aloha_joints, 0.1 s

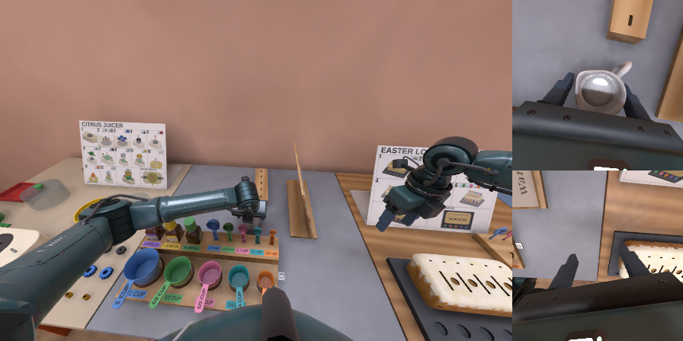R joints 103 68 -107 110 -87 84 24, 417 -328 185, -1 0 -100, 30 -95 0, 71. L joints 60 24 -82 94 -139 80 71, 510 65 45, 38 1 -92, 0 -100 0, 78. Torso joints 487. Base. Head 5 38. Camera 115 8 568, 79 7 -61, 9 -100 0
[1.050, 0.414, -1.426, 1.635, -2.420, 1.395, 1.240, 0.71, 1.800, 1.187, -1.875, 1.923, -1.516, 1.464, 0.417, 0.64, 0.487, 0.000, 0.000, 0.000, 0.094, 0.659]

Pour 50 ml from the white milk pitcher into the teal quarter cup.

[1.048, 0.415, -1.427, 1.637, -2.422, 1.393, 1.241, 0.71, 1.800, 1.187, -1.875, 1.923, -1.516, 1.464, 0.417, 0.64, 0.487, 0.000, 0.000, 0.000, 0.094, 0.660]
